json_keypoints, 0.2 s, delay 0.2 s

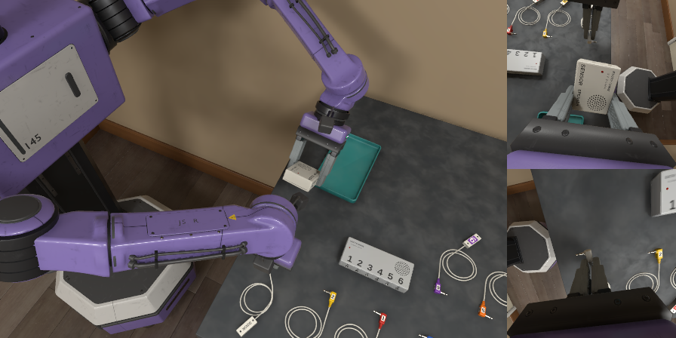R 604 45 42, -1 16 -99, 99 11 1, 9. L 576 229 101, 0 -57 -82, -100 0 0, 60. Camera 720 -223 762, -30 49 -82, 85 53 1
{"right": {"points": [605.4, 25.8, 160.1, 589.6, 43.6, 41.6, 618.2, 46.8, 41.8]}, "left": {"points": [575.7, 298.0, 199.0, 536.1, 229.3, 100.5, 615.9, 229.5, 100.6]}}

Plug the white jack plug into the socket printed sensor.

{"right": {"points": [623.5, 5.0, 177.9, 619.4, 79.6, 83.4, 639.3, 77.9, 83.3]}, "left": {"points": [584.5, 277.4, 197.1, 543.2, 212.6, 98.5, 612.6, 205.9, 98.6]}}
